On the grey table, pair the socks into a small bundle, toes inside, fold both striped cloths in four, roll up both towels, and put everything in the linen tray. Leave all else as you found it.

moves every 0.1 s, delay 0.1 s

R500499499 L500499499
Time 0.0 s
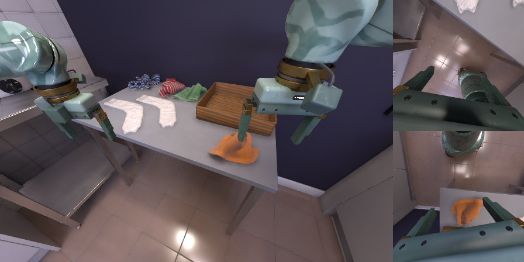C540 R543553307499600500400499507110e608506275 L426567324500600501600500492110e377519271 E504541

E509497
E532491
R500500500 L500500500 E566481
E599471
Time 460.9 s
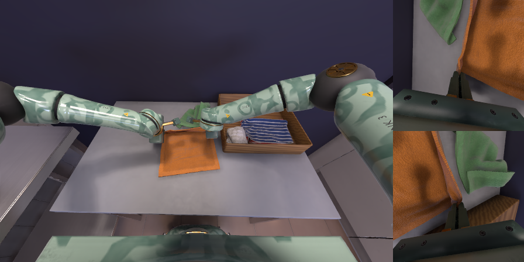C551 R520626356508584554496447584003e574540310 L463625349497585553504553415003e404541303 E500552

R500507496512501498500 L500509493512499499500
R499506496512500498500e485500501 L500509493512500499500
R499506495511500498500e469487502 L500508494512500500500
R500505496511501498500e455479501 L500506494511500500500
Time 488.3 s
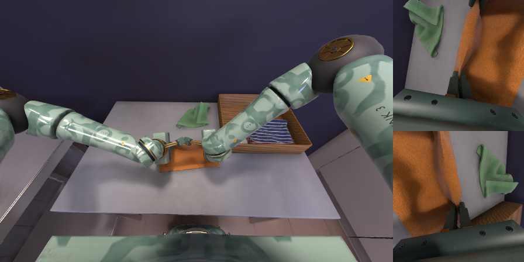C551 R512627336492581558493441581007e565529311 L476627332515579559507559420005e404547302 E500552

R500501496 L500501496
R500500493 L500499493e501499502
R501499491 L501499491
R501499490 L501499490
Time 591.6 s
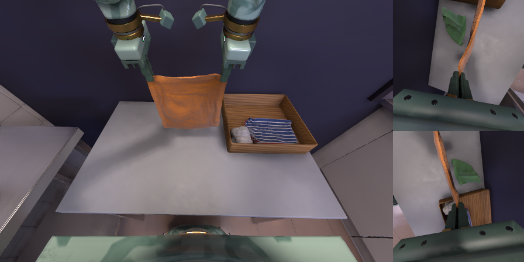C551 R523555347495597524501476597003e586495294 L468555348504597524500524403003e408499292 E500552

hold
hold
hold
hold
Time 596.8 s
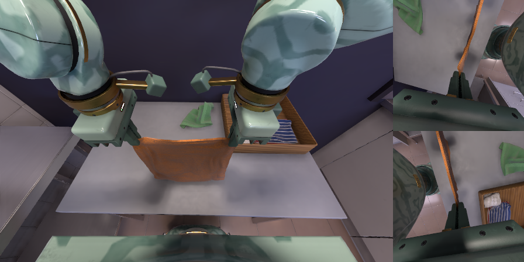C551 R523566296496600504501496600003e595492288 L467566297501599511499511401003e398491279 E500552

R500517508 L500517508503500501500
R500516509503500499500 L500516509503500500500
R500515511504501499500 L500515511
R500515513504501499500 L500515513502500500500
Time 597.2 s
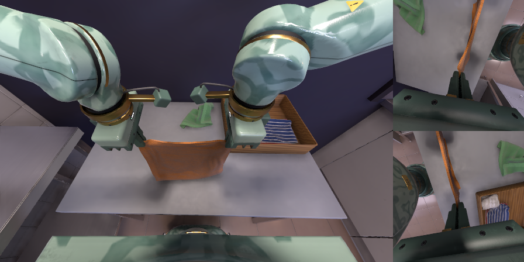C551 R523573300497600508501492600003e593495291 L467573301500599515499515401003e400494283 E500552

R500514516503500499500 L500515516503501500500
R501515518504500499500e493502505 L500515518503501500500
R501516519504500499500 L499515519503500500500
R500516520504500499500 L499516520503500500500
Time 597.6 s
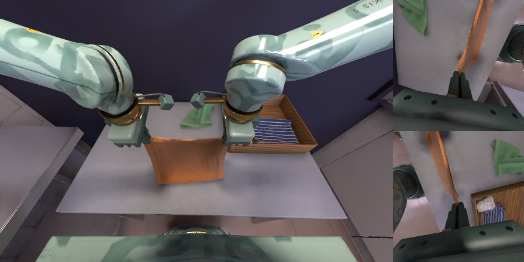C551 R523580307499599513501487599003e590497293 L467580308500598518499518402003e401498287 E500552

R500516521504500499500 L500518520503500500500
R500518522 L500519521
R500520522502500500500 L500520523
R500522524502500500500 L500522524
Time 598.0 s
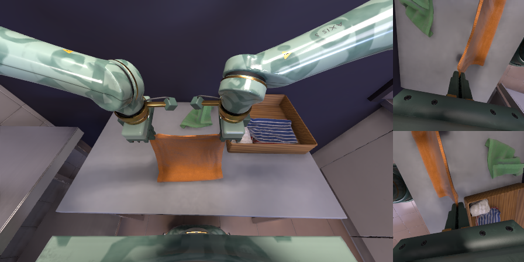C551 R523588317500599517501483599003e587500297 L467588317500598520499520402003e402504292 E500552

R500524525502500500500 L500524525
R500524526502500500500 L500524525
R500524526502500500500 L500524526
R500523524 L500523525
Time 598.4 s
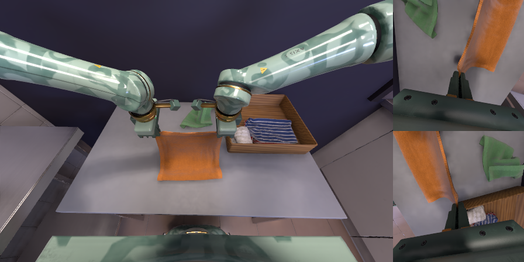C551 R523598328500598519501481598003e585508301 L468598328500598520499520402003e404513298 E500552

R500522523502500500500 L500522523
R500521522 L500521522e510514509
R500520522 L500520522e509514508
R500520521 L500519521
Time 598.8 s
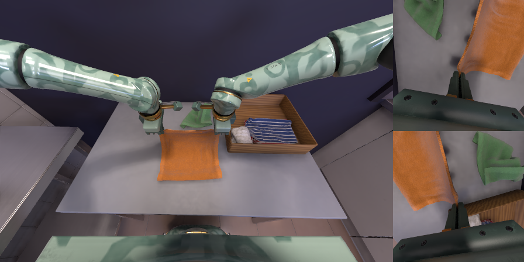C551 R523608338501598520501480598003e582515305 L468608338500598520499520402003e408520302 E500552

R500519521 L499519521
R500519520 L500519520
R500518519 L500519519
R500517518 L500517518
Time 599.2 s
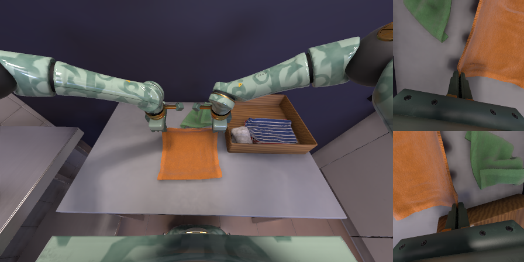C551 R523617347501598520501480598003e579523308 L468617347500598520499520402003e411528305 E500552

R500515517 L500515516
R500513514 L500513514
R500511511 L500511511
R500506506 L500506506
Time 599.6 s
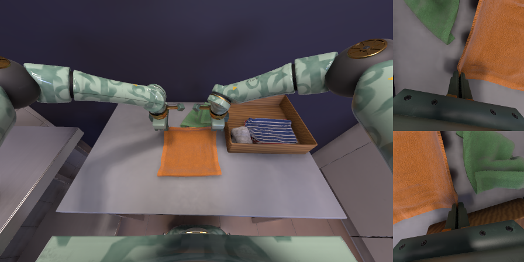C551 R523623353500598520501480598003e576530310 L468623354500598520500520402003e415534307 E500552

R500501502
R500499500
R500499500501500500500
L500500500
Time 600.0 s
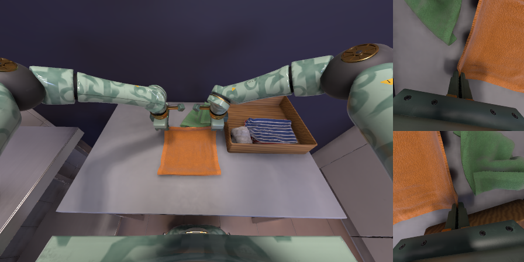C551 R523624355500598520501479598003e575532310 L468624355500598521499521402003e415536308 E500552

hold
hold
hold
R500490497500500500500 L500489497
R500480494499500500500 L500479494499500501500
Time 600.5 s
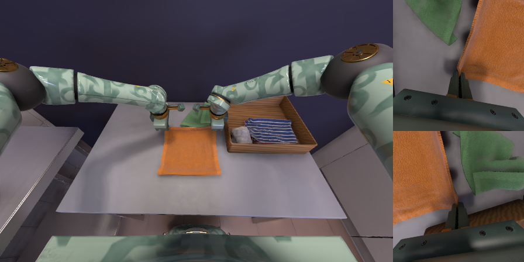C551 R523624355500598521501479598003e575532310 L468624355500598521500521402003e416536308 E500552

R500472491498500500500 L500472492
R501469490 L500470491498501500500
R501467490498500500500 L500467490
R500467489 L500466488498500500500e494474493
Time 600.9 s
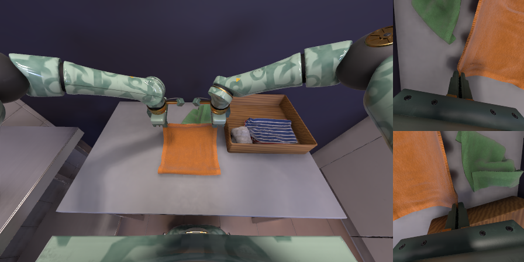C551 R523614352500598519501481598003e578524309 L468614352500598519499519402003e413529306 E500552

R500466485498500500500 L500466485
R500465481 L500465482498500500500
R500463477498501500500 L500463478498500500500
R500463474 L500462474498500500500
